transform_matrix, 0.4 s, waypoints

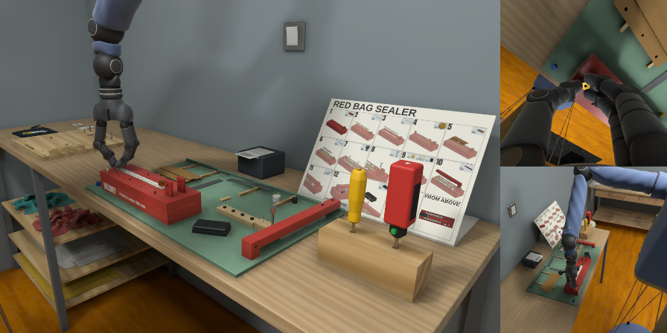R 532 158 97, -1 -1 -100, 77 -64 -1, 1, tips 0 -13 177, 15 10 178, -15 11 179. Camera 260 -917 406, 54 79 -30, 82 -57 0
matrix: 0.638 0.770 -0.012 0.532 0.770 -0.638 -0.005 0.158 -0.012 -0.006 -1.000 0.097; gripper: 0.001; thumb: 0.000 -0.013 0.177; index: 0.015 0.010 0.178; middle: -0.015 0.011 0.179

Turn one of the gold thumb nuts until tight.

matrix: 0.999 0.041 -0.006 0.535 0.041 -0.999 -0.005 0.159 -0.006 0.004 -1.000 0.097; gripper: 0.000; thumb: 0.000 -0.008 0.175; middle: -0.015 0.006 0.177
